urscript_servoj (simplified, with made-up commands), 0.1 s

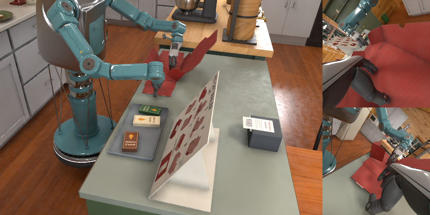R joints 54 31 -24 62 85 -94 -82, 544 -256 10, 0 14 -99, -2 99 14, 28, tips 16 17 107, 16 77 108, 6 44 74. L joints 63 9 -45 63 69 -75 -59, 578 19 17, 11 -1 -99, 1 100 -1, 76, tips 15 -1 124, 21 -92 125, 4 -92 125. Torso joints 261. Base. Camera 795 -1454 739, -15 82 -56, 98 21 4
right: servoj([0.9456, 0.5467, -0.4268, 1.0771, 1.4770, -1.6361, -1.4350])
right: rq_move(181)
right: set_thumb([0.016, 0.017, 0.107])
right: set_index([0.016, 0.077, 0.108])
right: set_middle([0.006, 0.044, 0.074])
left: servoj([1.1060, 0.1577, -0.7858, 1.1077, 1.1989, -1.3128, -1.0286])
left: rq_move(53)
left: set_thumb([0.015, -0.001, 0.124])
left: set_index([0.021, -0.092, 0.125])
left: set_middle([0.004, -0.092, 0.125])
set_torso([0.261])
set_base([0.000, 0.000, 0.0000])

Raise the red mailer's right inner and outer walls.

right: servoj([0.9470, 0.5328, -0.4340, 1.0440, 1.4678, -1.6230, -1.4591])
right: rq_move(180)
left: servoj([1.0910, 0.1561, -0.7847, 1.0771, 1.2035, -1.2969, -1.0632])
left: rq_move(92)
left: set_thumb([0.016, -0.006, 0.125])
left: set_index([0.021, -0.086, 0.126])
set_base([0.000, 0.000, 0.0001])
